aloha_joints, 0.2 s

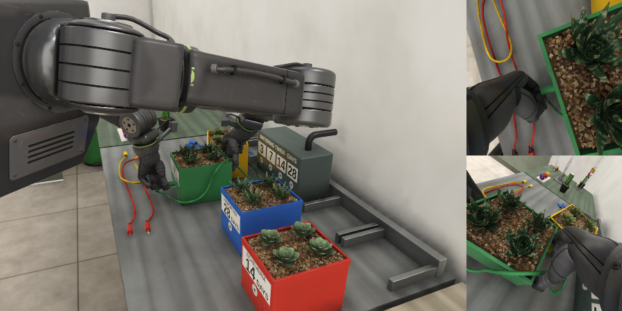R joints 76 37 -96 81 98 -44 -9, 557 -101 901, -22 6 -97, 63 77 -10, 45, tips 11 1 101, 10 80 102, 5 36 62, -8 33 55, -18 33 50. L joints 74 28 -106 107 61 -64 158, 424 0 852, -10 -67 -74, -33 -68 66, 0, tips 13 -45 80, 17 -38 89, 6 -38 53, -8 -36 47, -18 -35 43. Torso joints 772. Base. Camera -226 -548 1300, 81 44 -38, 48 -88 1
[1.284, 0.483, -1.852, 1.862, 1.072, -1.123, 2.765, 0.00, 0.013, -0.045, 0.080, 0.017, -0.038, 0.089, 0.006, -0.038, 0.053, -0.008, -0.036, 0.047, -0.018, -0.035, 0.043, 1.329, 0.644, -1.676, 1.411, 1.711, -0.773, -0.163, 0.55, 0.011, 0.001, 0.101, 0.010, 0.080, 0.102, 0.005, 0.036, 0.062, -0.008, 0.033, 0.055, -0.018, 0.033, 0.050, 0.772, 0.000, 0.000, 0.000]

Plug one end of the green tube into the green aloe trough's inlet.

[1.260, 0.566, -1.868, 1.942, 0.929, -1.039, 2.763, 0.00, 0.019, -0.056, 0.076, 0.023, -0.018, 0.068, 0.006, -0.038, 0.052, -0.008, -0.036, 0.047, -0.018, -0.035, 0.043, 1.325, 0.639, -1.670, 1.404, 1.727, -0.789, -0.194, 0.56, 0.021, -0.002, 0.101, 0.018, 0.075, 0.102, 0.005, 0.036, 0.062, -0.008, 0.033, 0.055, -0.018, 0.033, 0.050, 0.772, 0.000, 0.000, 0.000]
